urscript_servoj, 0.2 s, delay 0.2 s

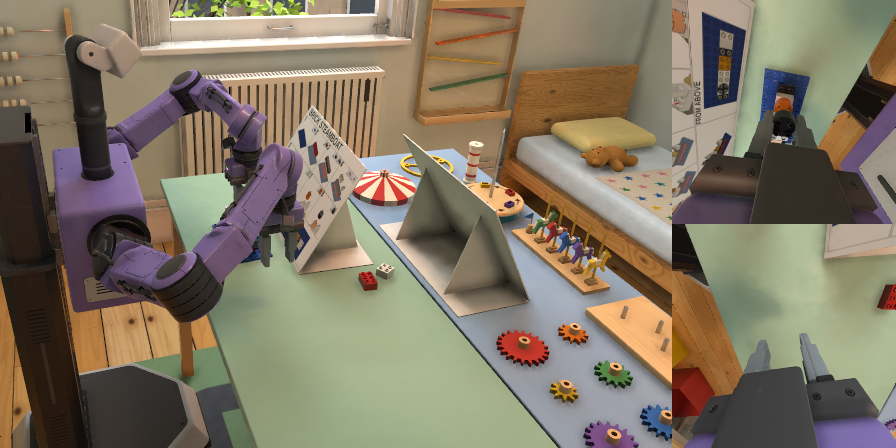R joints 150 69 59 122 -15 -127 1, 376 -276 132, 0 0 -100, 100 7 0, 44. L joints 121 15 89 99 -22 -113 36, 376 -37 128, 0 0 -100, -100 -8 0, 30. Torso joints 482. Base. Camera 6 -1394 889, 35 79 -50, 93 -37 6
servoj([2.6105, 1.2087, 1.0243, 2.1281, -0.2682, -2.2155, 0.0182]) # right
rq_move(135) # right
servoj([2.1158, 0.2599, 1.5540, 1.7202, -0.3830, -1.9771, 0.6227]) # left
rq_move(173) # left
set_torso([0.482])
set_base([0.000, 0.000, 0.0000])

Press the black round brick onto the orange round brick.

servoj([2.0907, 0.2640, 1.5433, 1.7405, -0.4242, -1.9477, 0.6160]) # left
rq_move(255) # left
set_base([0.000, 0.000, -0.0004])
